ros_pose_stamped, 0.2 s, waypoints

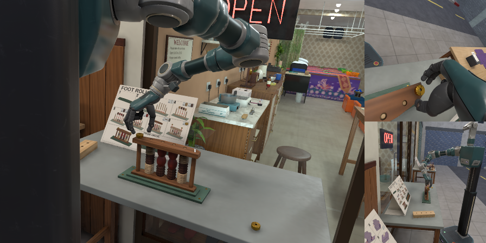R 474 -96 190, 1 -2 -100, -31 95 -3, 41, tips 15 19 124, 23 75 125, 7 75 125, -10 40 66, -21 39 59. Base. Camera -457 -191 504, 96 -5 -28, -3 -100 9
pose: {position: {x: 0.4741, y: -0.0961, z: 0.1899}, orientation: {x: -0.159, y: 0.987, z: -0.013, w: 0.002}}
gripper: {position: 0.0414}
thumb: {thumb_x: 0.0152, thumb_y: 0.0186, thumb_z: 0.1242}
index: {index_x: 0.0234, index_y: 0.0750, index_z: 0.1252}
middle: {middle_x: 0.0065, middle_y: 0.0750, middle_z: 0.1253}
ring: {ring_x: -0.0098, ring_y: 0.0400, ring_z: 0.0658}
little: {little_x: -0.0214, little_y: 0.0395, little_z: 0.0595}
base: {forward: 0.0000, left: 0.0000, turn_left: 0.000}

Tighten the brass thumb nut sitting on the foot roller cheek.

pose: {position: {x: 0.4751, y: -0.0949, z: 0.1893}, orientation: {x: -0.401, y: 0.916, z: -0.010, w: 0.009}}
gripper: {position: 0.0417}
thumb: {thumb_x: 0.0148, thumb_y: 0.0178, thumb_z: 0.1242}
middle: {middle_x: 0.0065, middle_y: 0.0743, middle_z: 0.1254}
ring: {ring_x: -0.0098, ring_y: 0.0399, ring_z: 0.0658}
little: {little_x: -0.0212, little_y: 0.0394, little_z: 0.0588}
base: {forward: 0.0000, left: -0.0001, turn_left: 0.000}
